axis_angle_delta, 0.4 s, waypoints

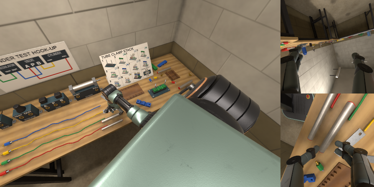R 494 -226 54, -3 1 -100, 97 25 -3, 40, tips 0 -29 146, 12 28 147, -12 28 147. L 303 502 133, 63 72 -29, -65 69 30, 126, tips 0 75 145, 12 -74 147, -12 -74 147. Base. Head -47 54. Camera 102 -53 824, 40 -43 -81, -73 -68 0

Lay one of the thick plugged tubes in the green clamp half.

right position: -0.2 -0.1 -1.5; rotation: -0.03 -0.05 -1.00 29.9; gripper: 3.9; thumb: 0.0 0.0 0.0; index: 0.0 0.0 0.0; middle: 0.0 0.1 0.0
left position: 0.0 0.0 0.0; rotation: 0.07 -1.00 0.03 0.1
base: 0.0 0.0 0.0
